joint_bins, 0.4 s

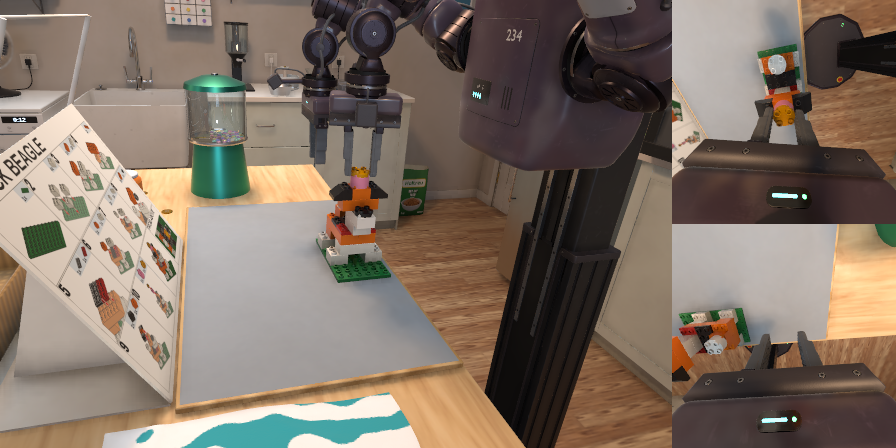R joints 133 44 -128 126 -68 21 -15, 395 -190 156, 0 0 -100, 1 -100 0, 38. L joints 126 16 -108 116 -68 28 86, 369 7 188, 0 0 -100, -97 25 0, 31. Torso joints 782. Base. Camera 614 698 410, -26 -87 -41, -96 27 5

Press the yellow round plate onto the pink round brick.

128 128 128 128 128 128 128 89 128 128 128 128 128 129 128 101 128 128 128 128
